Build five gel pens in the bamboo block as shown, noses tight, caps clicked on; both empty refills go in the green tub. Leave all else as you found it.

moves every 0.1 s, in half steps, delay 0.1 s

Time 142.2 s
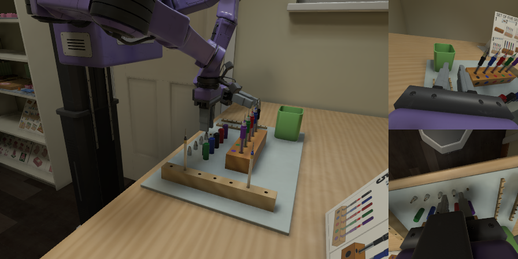C522 R512571434500600499544501590027e472489365 L553555454574521436434500425024e532463502

R499548504
R500542503
R500530500e499524504
hold
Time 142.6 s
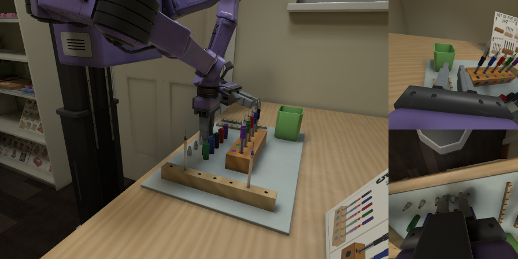C522 R512578434500600500544500590027e472493366 L553555454574521436434500425024e532463502

hold
R500498500498500499473
hold
hold
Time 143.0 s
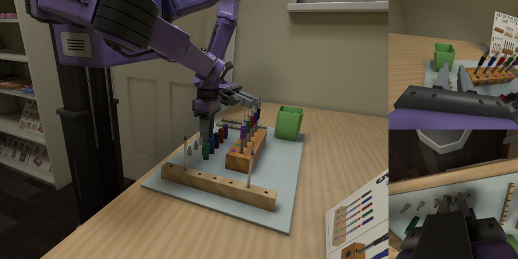C522 R512579434500600500544500590011e472495367 L553555454574521436434500425024e532463502

hold
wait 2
R498482499500492500500
R500460500500484500500 L500500497
R503426500500472500500 L492500484
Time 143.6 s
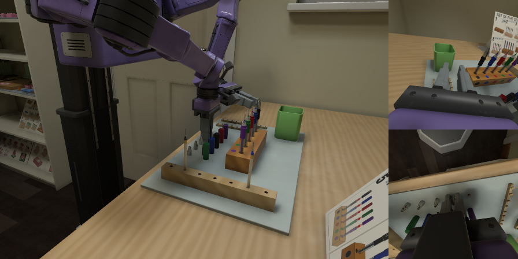C522 R512578434500600500541500591012e472494367 L553555454574521436434500425024e532463502

R508404496502466501500e493452485 L483502466
R521390488502460501500e494448488 L468506438
R538392478500458503500e494458488 L460508415
R558398470499456502500 L450510398
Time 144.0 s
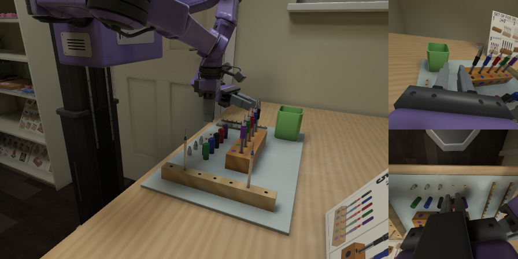C522 R515561433500600500521500598012e471486364 L550556447574521436434500425024e532464500

R571406462499456502500 L451510394
R582416458500456500500 L455512397e480534449
R586428455500458500500 L467510405e479530453
R591454455500458500500 L491508427e486522471
